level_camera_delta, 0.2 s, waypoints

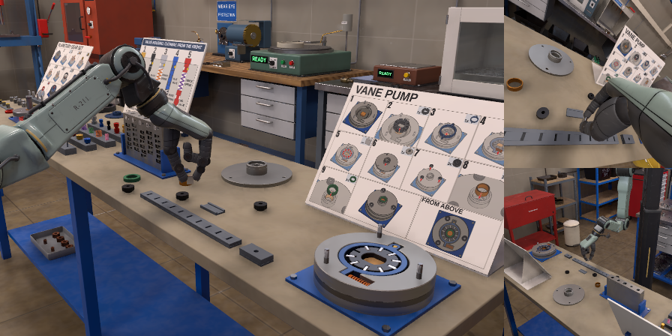R -133 337 989, 0 100 1, 96 0 27, 0, tips 19 42 148, 21 71 150, 8 53 80, -13 49 71. Base. Camera 430, 0 31 95, 100 0 0

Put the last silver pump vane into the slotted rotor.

R580490440499534500499t501507498i501494498m500501496r500501497 B500500500
